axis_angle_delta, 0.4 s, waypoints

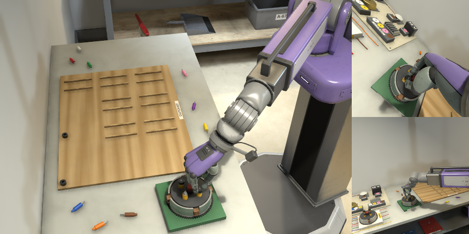R 624 296 949, -1 0 -100, 100 -3 -1, 0, tips 13 36 121, 16 62 122, 7 32 70, -8 29 64, -17 31 56. Base. Camera 997 916 1847, -32 -67 -67, -90 43 0

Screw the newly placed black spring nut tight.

position: 0.1 0.0 0.0; rotation: -0.01 0.00 -1.00 45.8; thumb: 0.7 1.6 -0.7; index: 0.1 -1.3 -0.4; middle: 0.0 0.0 0.0; ring: 0.0 0.0 -0.1; little: 0.1 -0.1 0.1
base: 0.0 0.0 0.0
